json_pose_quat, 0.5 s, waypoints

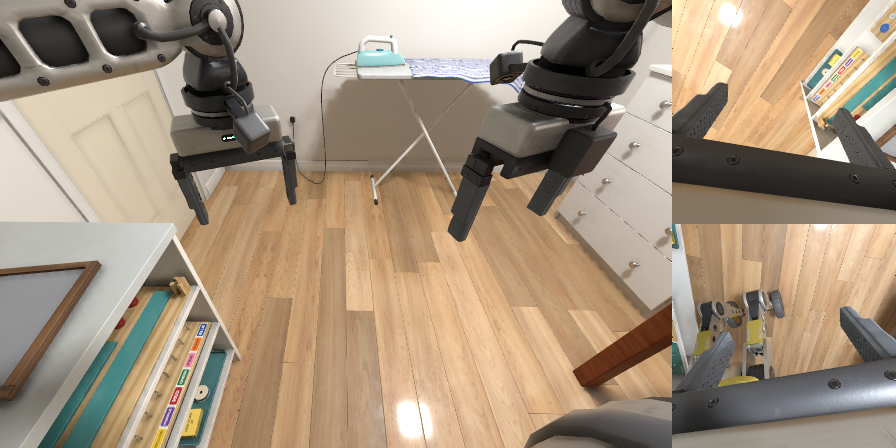R 275 -296 1059, 0 0 -100, 0 -100 0, 110. L 446 -29 1028, 0 0 -100, 0 100 0, 110. Base. Head -21 42. Camera 119 -31 1262, 69 -27 -67, -36 -93 0
{"right": {"position": [0.275, -0.296, 1.059], "rotation": [0.000, -1.000, 0.001, 0.001], "gripper": 0.110}, "left": {"position": [0.446, -0.029, 1.028], "rotation": [0.000, 0.000, -1.000, 0.000], "gripper": 0.110}, "base": [0.000, 0.000, 0.000], "head": [-0.372, 0.728]}

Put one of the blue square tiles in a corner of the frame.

{"right": {"position": [0.275, -0.295, 1.060], "rotation": [0.000, -1.000, 0.001, 0.000]}, "left": {"position": [0.445, -0.028, 1.028]}, "base": [0.097, 0.015, 0.303]}
